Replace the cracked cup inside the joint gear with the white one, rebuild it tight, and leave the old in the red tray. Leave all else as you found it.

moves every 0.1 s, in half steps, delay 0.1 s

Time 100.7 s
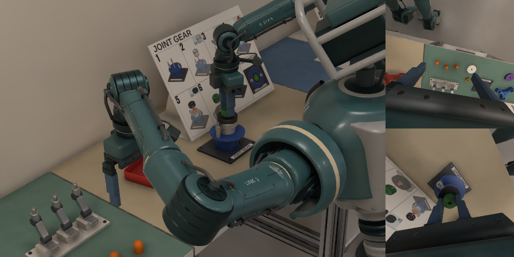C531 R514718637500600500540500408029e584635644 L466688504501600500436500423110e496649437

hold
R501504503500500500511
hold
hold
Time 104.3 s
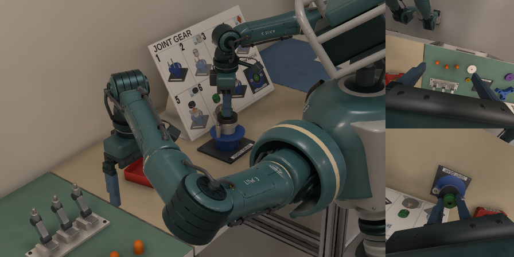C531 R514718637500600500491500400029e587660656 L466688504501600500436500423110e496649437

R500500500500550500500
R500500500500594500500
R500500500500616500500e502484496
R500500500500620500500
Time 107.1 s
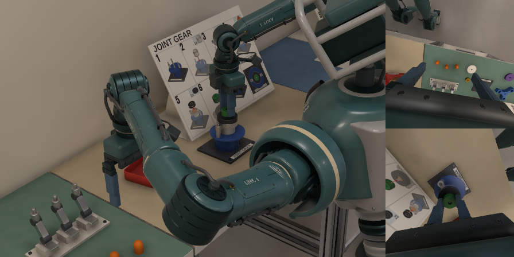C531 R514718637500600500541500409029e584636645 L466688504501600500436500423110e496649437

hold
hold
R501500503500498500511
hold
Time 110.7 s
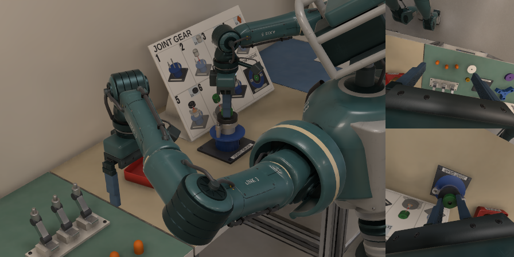C531 R514718637500600500492500400030e587660656 L466688504501600500436500423110e496649437

R500500500500508500500
R500500500500550500500
R500500500500594500500e499488497
R500500500500616500500
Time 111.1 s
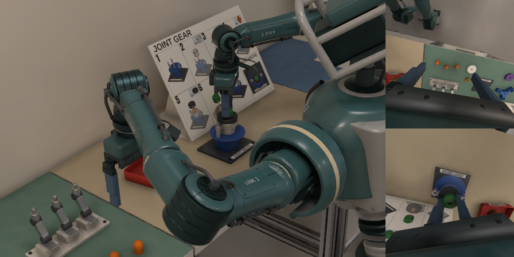C531 R514718637500600500448500415029e587659656 L466688504501600500436500423110e496649437

R500500500500620500500
R500500500500620500500e502484496
R500500500500620500500
R500500500501622498500
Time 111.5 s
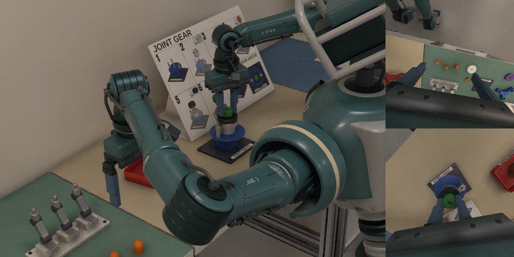C531 R514718637500600500403500475029e587657655 L466688504501600500436500423110e496649437

R500500500501622498500
R502500501500620500500e500484496
R502500501500620500500
R502500501501620498500
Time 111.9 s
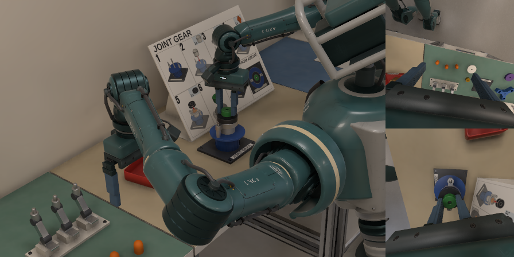C531 R514718637499600500420500560029e587654655 L466688504501600500436500423110e496649437

R502500501501620498500
R502500501501620498500e498484495
R502500501501622498500
R502500501500622500500e498478492
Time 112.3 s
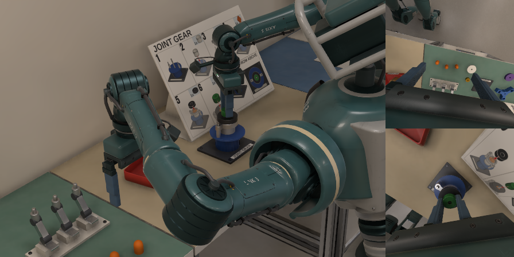C531 R514718637499600500497500600029e587651654 L466688504501600500436500423110e496649437

R502500501500620500500
R502500501500620500500
R502500501500622500500
R502500501500620500500e495478488
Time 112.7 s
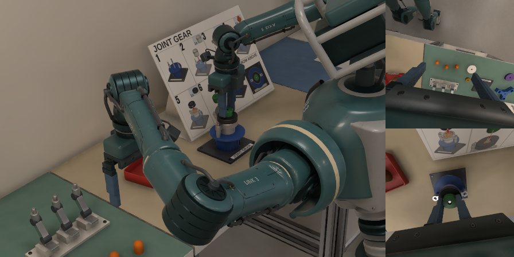C531 R514718637499600500583500556029e586647652 L466688504501600500436500423110e496649437

R502500501500620500500
R502500501500620500500
R502500501500622500500
R502500501500622500500e495474484
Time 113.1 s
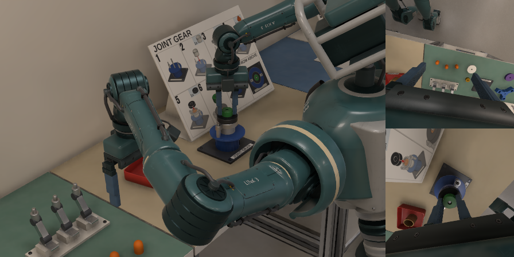C531 R514718637500600501596501471029e585642649 L466688504501600500436500423110e496649437

R502500501500620500500
R502500501500620500500
R501500503500612500500
R501500503500572500500
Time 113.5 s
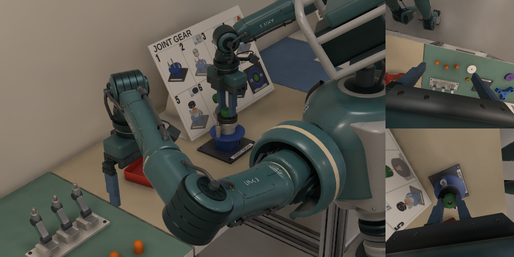C531 R514718637500600500550500413029e584637646 L466688504501600500436500423110e496649437

hold
R501500503500504500500
hold
R501500503500500500511
hold
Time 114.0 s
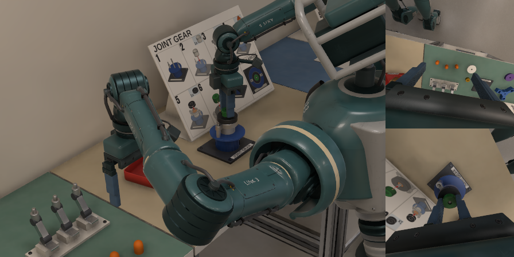C531 R514718637500600500539500408029e584637645 L466688504501600500436500423110e496649437

hold
hold
R498498499500490500500
R498500499500450500500
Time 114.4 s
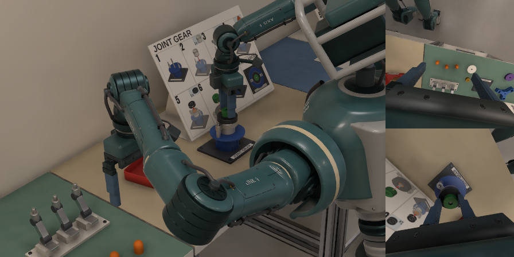C531 R514718637500600500541500409040e584637646 L466688504501600500436500423110e496649437

R500500500500406500500
R501500498500384500500e506520514
R501500498500380500500
R500500500500380500500
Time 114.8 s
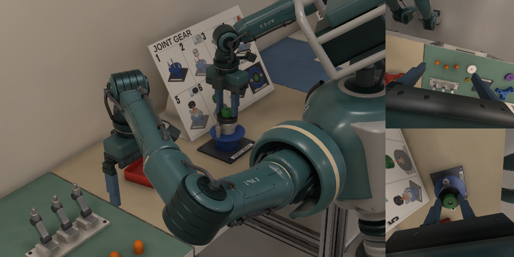C531 R514718637500600500593500464040e585641649 L466688504501600500436500423110e496649437

R500500500500380500500
R500500500500380500500
R500502500500378500500e502518510
R498500499500378500500
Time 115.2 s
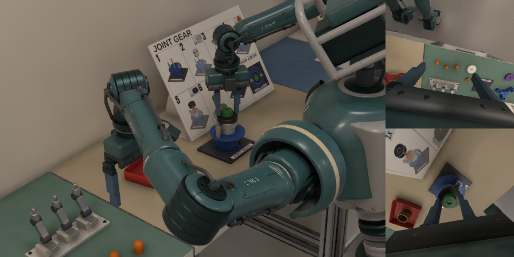C531 R514718637500600500592500540040e586646651 L466688504501600500436500423110e496649437

R500500500500380500500
R500500500500380500500
R500500500500380500500e502516505
R501500498498380499500
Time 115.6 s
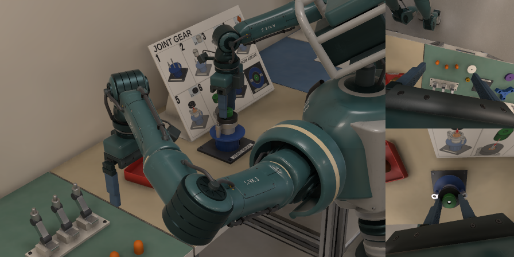C531 R514718637500600500526500596040e587650653 L466688504501600500436500423110e496649437

R500500500498380499500
R500500500500380500500e502512505
R500502500499380502500
R500500500500380500500
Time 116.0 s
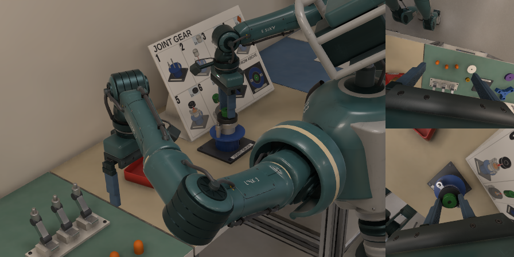C531 R514718637500600500442500581040e587653654 L466688504501600500436500423110e496649437

R500500500500380500500
R498500499500380500500e499508502
R500502500500378500500
R500500500500378500500
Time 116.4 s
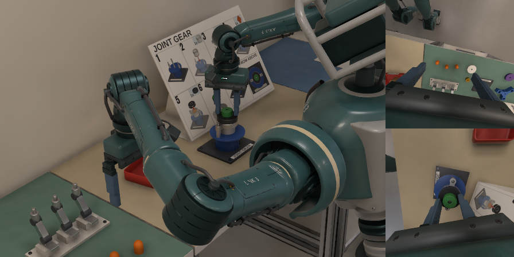C531 R514718637500600500400500506040e587656655 L466688504501600500436500423110e496649437

R500500500498380499500
R500500500498380499500e499508502
R500500500500380500500
R500500500500380500500
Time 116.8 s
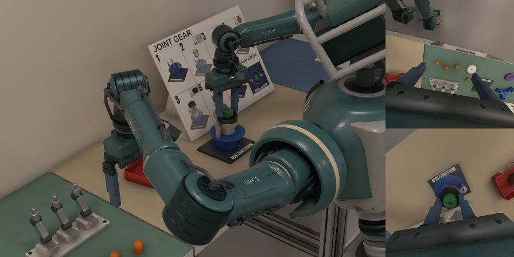C531 R514718637500600500442500419040e587659656 L466688504501600500436500423110e496649437

R500500500500388500460
R500500500500430500500
R500500500500474500500
hold
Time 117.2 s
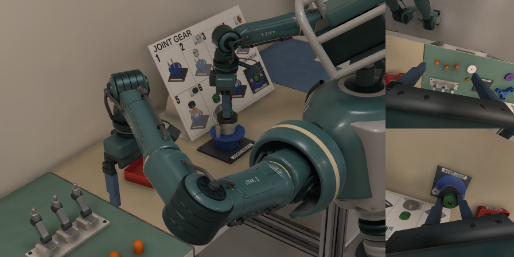C531 R514718637500600500492500400030e587661656 L466688504501600500436500423110e496649437

hold
hold
R500500500500508500500
R500500500500550500500e501490498
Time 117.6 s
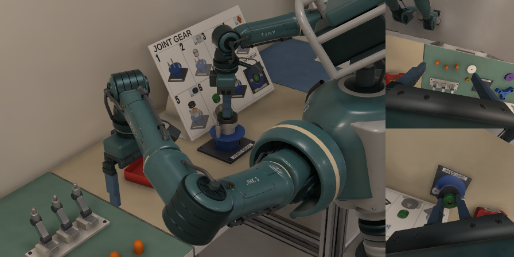C531 R514718637500600500490500401029e587661656 L466688504501600500436500423110e496649437

R500500500500594500500
R500500500500616500500
R500500500500620500500
R500500500500620500500e502484496
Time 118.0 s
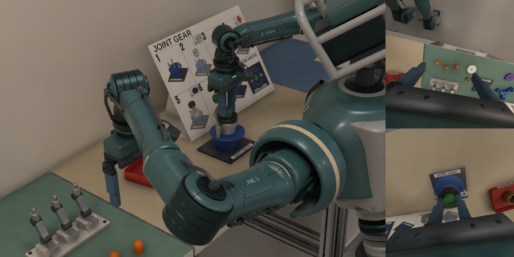C531 R514718637500600500416500445029e587659656 L466688504501600500436500423110e496649437

R500500500500620500500
R500500500500620500500
R500500500501622498500
R500500500501622498500e498484495
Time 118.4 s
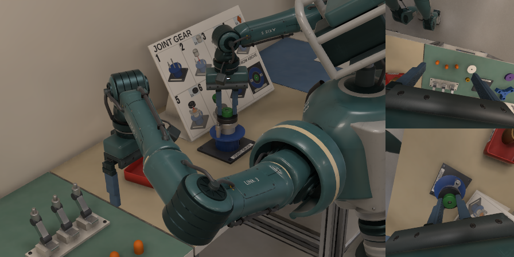C531 R514718637500600500402500520029e587656655 L466688504501600500436500423110e496649437

R502500501501620498500
R502500501501620498500
R502500501501620498500
R502500501501620498500e499478493
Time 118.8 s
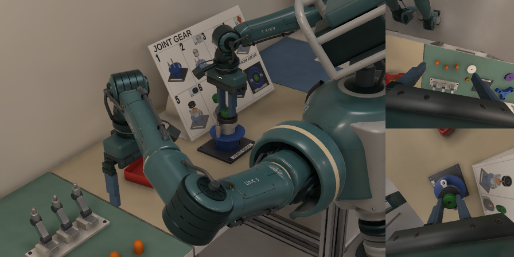C531 R514718637500600500454500589029e587653654 L466688504501600500436500423110e496649437

R502500501500622500500
R502500501500622500500
R502500501501620498500
R502500501501620498500
